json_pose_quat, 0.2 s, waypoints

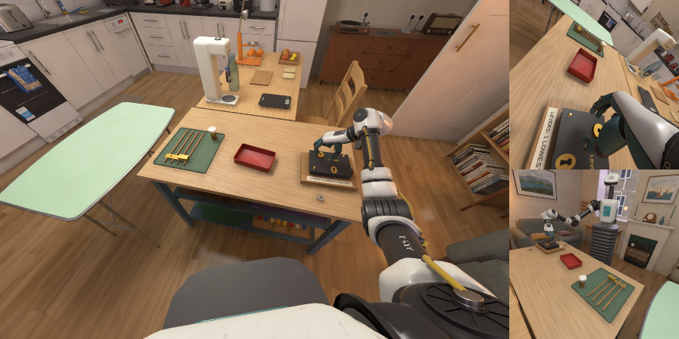R 557 -389 881, -1 1 -100, 65 76 0, 48, tips 15 16 124, 23 78 125, 6 78 125, -10 40 66, -21 39 60. Base. Head -8 49. Camera 92 -15 1425, 61 -8 -78, -13 -99 0
{"arm": {"position": [0.557, -0.389, 0.881], "rotation": [0.004, -0.345, -0.939, -0.003], "gripper": 0.048, "thumb": [0.015, 0.016, 0.124], "index": [0.023, 0.078, 0.125], "middle": [0.006, 0.078, 0.125], "ring": [-0.010, 0.040, 0.066], "little": [-0.021, 0.039, 0.060]}, "base": [0.000, 0.000, 0.000], "head": [-0.133, 0.854]}

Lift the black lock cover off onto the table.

{"arm": {"position": [0.595, -0.399, 0.880], "rotation": [-0.001, -0.433, -0.901, 0.000], "thumb": [0.015, 0.015, 0.124]}}
